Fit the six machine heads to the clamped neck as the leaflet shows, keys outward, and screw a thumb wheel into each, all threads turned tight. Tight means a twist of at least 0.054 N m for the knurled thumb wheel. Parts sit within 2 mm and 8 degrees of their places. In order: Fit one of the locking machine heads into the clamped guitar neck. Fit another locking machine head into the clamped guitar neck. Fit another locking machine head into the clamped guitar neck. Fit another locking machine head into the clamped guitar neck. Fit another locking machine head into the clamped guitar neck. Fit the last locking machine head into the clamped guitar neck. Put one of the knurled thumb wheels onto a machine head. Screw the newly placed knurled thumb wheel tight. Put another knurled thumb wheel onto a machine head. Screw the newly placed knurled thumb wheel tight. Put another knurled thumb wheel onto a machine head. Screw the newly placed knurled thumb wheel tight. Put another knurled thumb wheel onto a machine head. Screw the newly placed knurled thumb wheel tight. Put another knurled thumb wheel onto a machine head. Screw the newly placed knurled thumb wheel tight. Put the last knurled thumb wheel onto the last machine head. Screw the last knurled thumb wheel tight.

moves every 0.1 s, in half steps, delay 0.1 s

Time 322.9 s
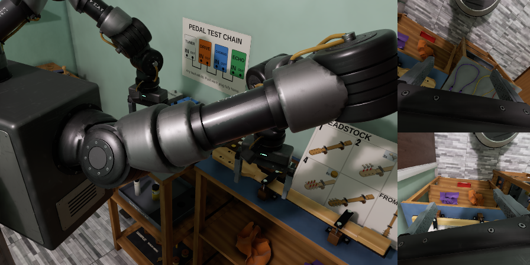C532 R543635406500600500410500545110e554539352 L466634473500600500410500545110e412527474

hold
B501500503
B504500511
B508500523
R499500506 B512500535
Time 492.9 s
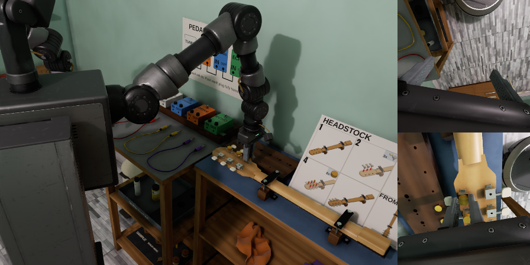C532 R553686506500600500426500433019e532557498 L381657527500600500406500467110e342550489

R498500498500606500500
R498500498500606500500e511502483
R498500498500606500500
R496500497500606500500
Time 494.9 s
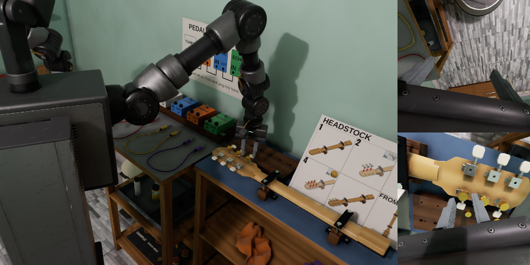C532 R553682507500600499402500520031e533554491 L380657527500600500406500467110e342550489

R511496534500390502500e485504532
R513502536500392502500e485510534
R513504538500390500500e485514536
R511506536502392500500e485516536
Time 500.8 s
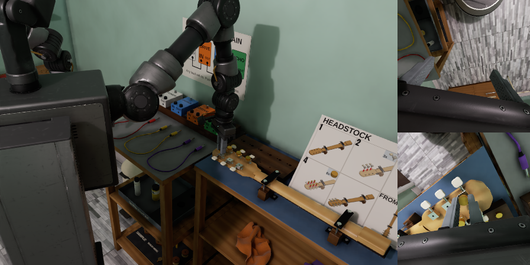C532 R528683513500600499461501592018e516551511 L381657527500600500406500467110e342550489

hold
R500502500
R500504500
R500508500
R500512500
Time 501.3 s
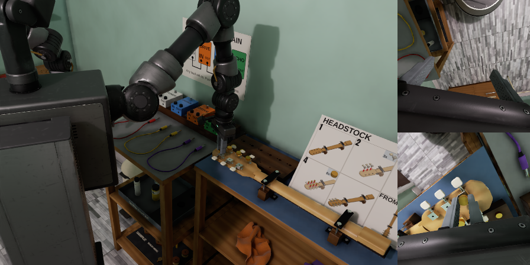C532 R528684513500600499461501592018e516552511 L381657527500600500406500467110e342550489

R500512500
R500508500
R500504500502500500500
hold
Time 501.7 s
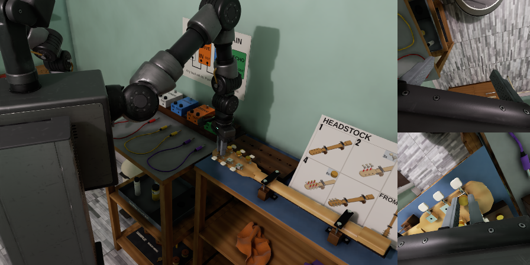C532 R528686513500600499461501592018e518553512 L381657527500600500406500467110e342550489

hold
hold
R500502500500550500505e500502502
R500502500500600500500
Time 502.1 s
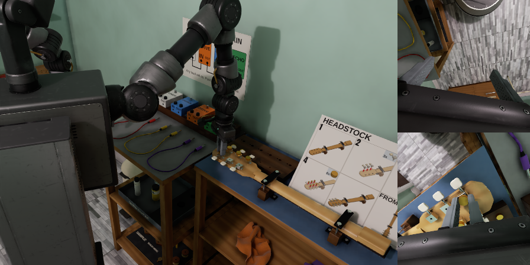C532 R528686513500600500461500592018e518554511 L380657527500600500406500467110e342550489

R500502500500626500500e509502493
R500502500500628500500
R500502500500630500500e509502491
R500502500500630500500
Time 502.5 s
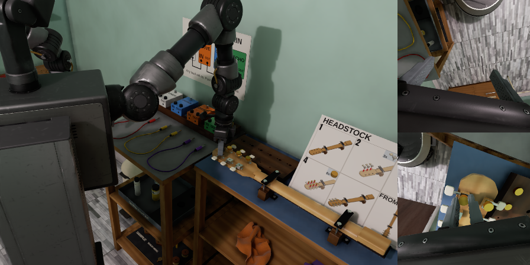C532 R528686513500600500535500594018e519553510 L380657527500600500406500467110e342550489

R500502500500628500500e509502491
R500502500500630500500
R500502500500628498500e509502493
R500502500500628498500
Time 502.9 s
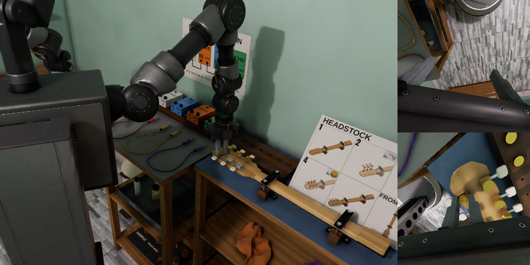C532 R528686513500600500595500530018e521553508 L380657527500600500406500467110e342550489

R500502500500630500500e507502493
R500502500500628500500
R500502500500630500500
R500502500500630498500e509502493
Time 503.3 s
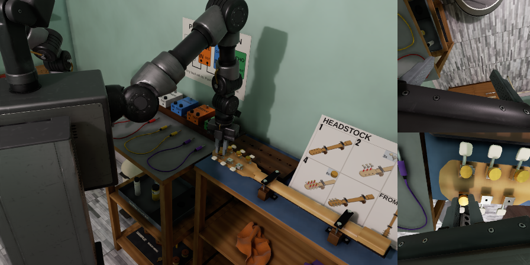C532 R528686513500600500583500445018e523553506 L380657527500600500406500467110e342550489

R500502500500630500500
R500502500500628500500e507502495
R500502500500628500500
R500502500500630500500
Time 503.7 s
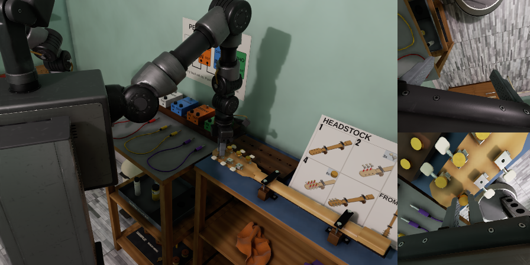C532 R528686513500600500509500400018e525554504 L380657527500600500406500467110e342550489

R500502500500630500500e507504493
R500502500500628500500
R500502500500626500500
R500502500500628500500e509504491
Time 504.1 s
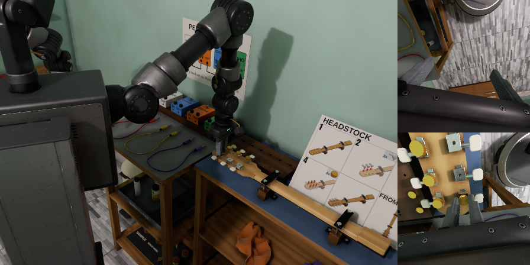C532 R528686513500600500427500431018e526554502 L380657527500600500406500467110e342550489

R500502500500628500500
R500502500500622500500e507504495
R500502500500580500500
hold
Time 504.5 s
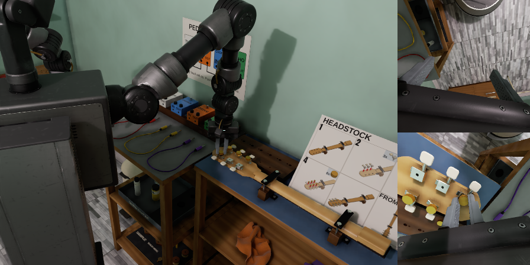C532 R528686513501600500401501513018e528554501 L380657527500600500406500467110e342550489

hold
hold
R500502500500500502510
hold
hold
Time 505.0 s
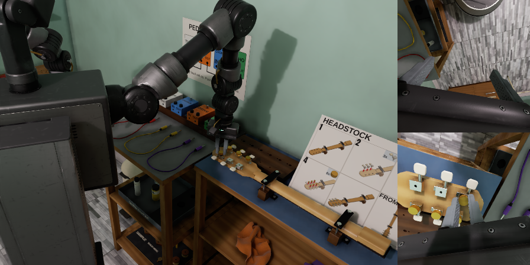C532 R528686513500600500404500527018e528554500 L380657527500600500406500467110e342550489

hold
R500498500500472498500
R498498500500426498500
R498498498500388500500e490498511
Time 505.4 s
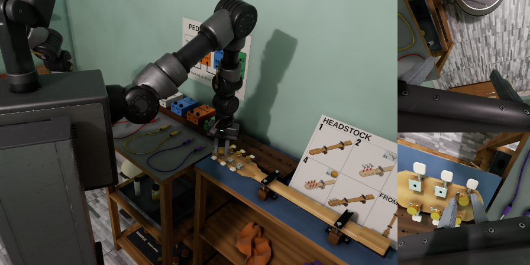C532 R528686513500600500402500521028e528554500 L381657527500600500406500467110e342550489

R500500498500374502500
R500500500500370500500e490498513
R500500500500372500500
R500500500500372500500e490498511
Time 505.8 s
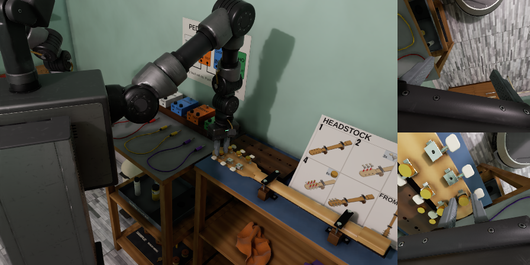C532 R528686513500600500418500442028e527554502 L380657527500600500406500467110e342550489

R500500500500372500500
R500498500500372500500e488498510
R500498500500372500500
R500500500500372500500e490498511
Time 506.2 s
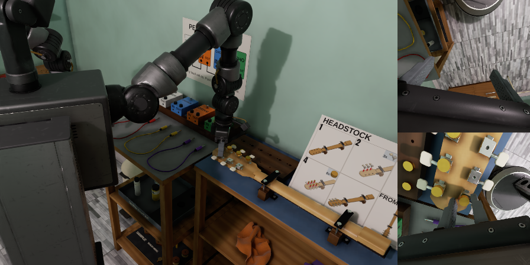C532 R528686513500600500494500400028e525554504 L381657527500600500406500467110e342550489

R500500500500370500500
R500500500500372500500e490500511
R498500500500372502500
R498500498500372500500e490500511
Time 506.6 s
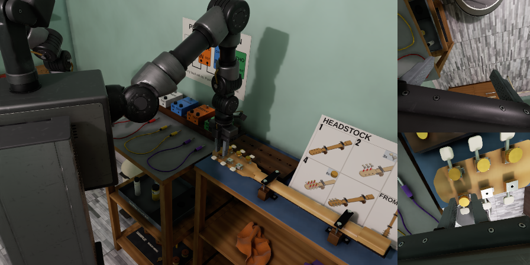C532 R528686513500600500574500433028e523554506 L381657527500600500406500467110e342550489

R500498500500372500500
R500500498500370500500e488500512
R500500500500372502500
R500500500500372502500e490500511
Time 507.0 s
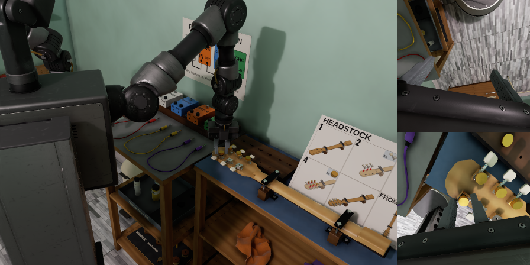C532 R528686513501600500599500516028e521554508 L381657527500600500406500467110e342550489

R500498500500372500500
R500500498500370500500e490500511
R498500500500370500500
R498500500500374502495e490502511
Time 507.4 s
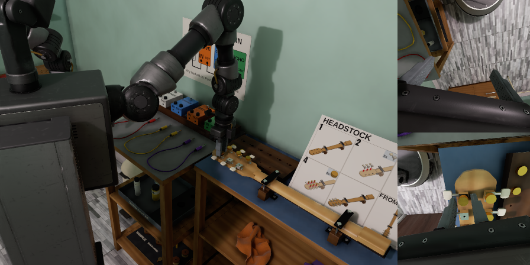C532 R528686513500600500548500588028e519554510 L381657527500600500406500467110e342550489

R498500500500372502500
R500498500500398500500
R500498500500446500495
hold
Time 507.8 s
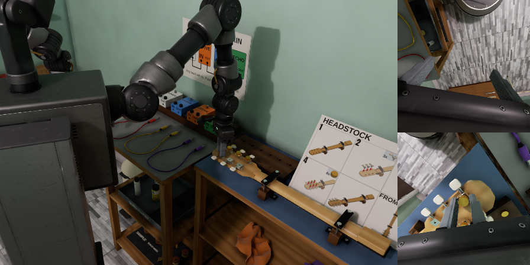C532 R528686513500600500467500594023e518554512 L381657527500600500406500467110e342550489

R500500500500500500495
R500500500
hold
hold
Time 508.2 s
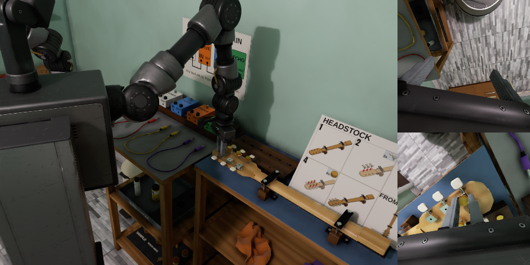C532 R528686513500600500461500592018e518554512 L381657527500600500406500467110e342550489

R500500500500550500500e502500500
R500502498500600500500
R500502498500626500500e507500495
R500502500500626500500
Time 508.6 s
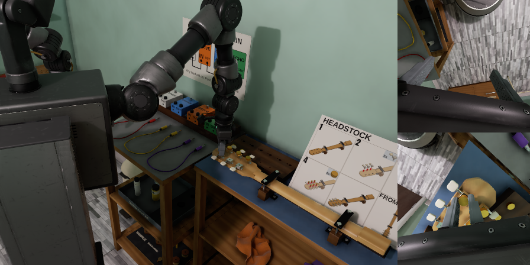C532 R528686513500600500504500600018e519554511 L380657527500600500406500467110e342550489

R500502500500628500500
R500502500500630500500e509500491
R500502500500628500500
R500502500500630500500
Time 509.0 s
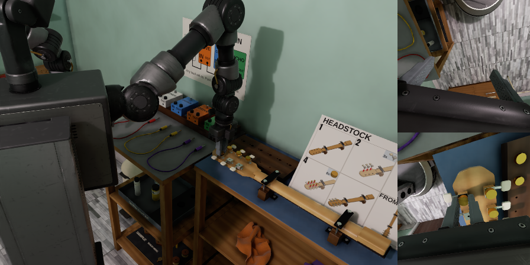C532 R528686513500600500580500560018e520554509 L380657527500600500406500467110e342550489

R500502500500628500500e509500491
R500502500500628498500
R500502500500626500500
R500502500500626500500e509502491
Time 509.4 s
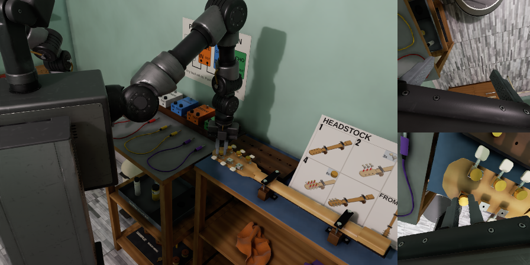C532 R528686513500600500597500475018e522554507 L380657527500600500406500467110e342550489

R500502500500628500500
R500502500500630500500
R500502500500628500500e509502491
R500502500500628500500
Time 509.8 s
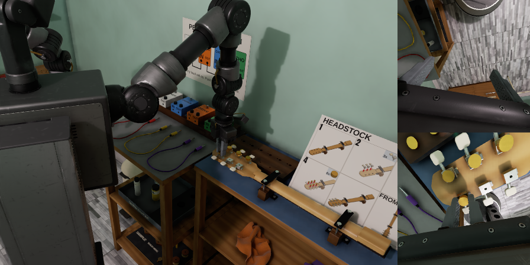C532 R528686513500600500541500409018e524554505 L380657527500600500406500467110e342550489

R500502500500630500500
R500502500500630500500e507502493
R500502500500628500500
R500502500500628500500
